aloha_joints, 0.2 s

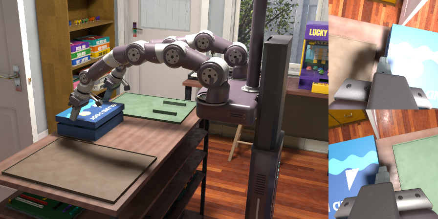R joints -10 70 20 30 -8 35 15, 716 -93 107, 44 -1 -90, 1 -100 1, 0. L joints 2 69 12 44 -1 31 0, 707 211 106, 41 2 -91, 2 -100 -1, 0. Torso joints 795. Base. Camera -301 1535 738, 36 -87 -34, -92 -39 2
[0.030, 1.200, 0.203, 0.771, -0.013, 0.545, -0.004, 0.00, -0.172, 1.219, 0.341, 0.516, -0.141, 0.615, 0.254, 0.00, 0.795, 0.000, 0.000, 0.000]

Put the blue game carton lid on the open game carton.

[0.034, 1.199, 0.203, 0.771, 0.004, 0.546, -0.019, 0.00, -0.180, 1.221, 0.341, 0.514, -0.134, 0.606, 0.252, 0.00, 0.795, 0.000, 0.000, 0.000]
